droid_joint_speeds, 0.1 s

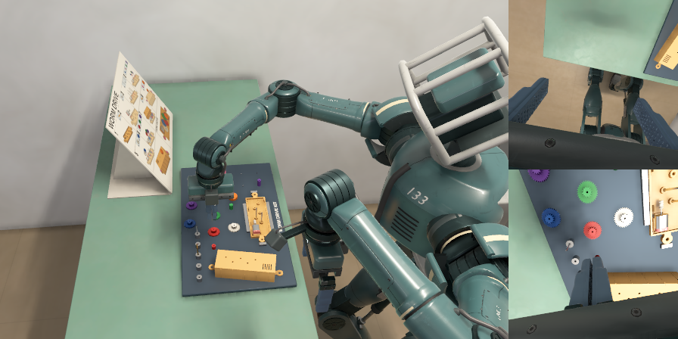R joints 90 33 -90 83 -90 90 -41, 532 -168 112, 1 -1 -100, -100 -1 -1, 1. L joints 131 51 -97 111 -57 104 -118, 359 208 327, 0 0 -100, 0 -100 0, 110. Torso joints 342. Base. Camera 544 720 1047, -10 -74 -66, -99 11 2

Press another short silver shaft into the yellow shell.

[-0.02, 0.69, 0.03, 1.00, 0.00, 0.01, 0.30, 1.00, 0.00, 0.00, 0.00, 0.00, 0.00, 0.00, 0.00, 0.00, 0.000, 0.000, 0.000, 0.00]
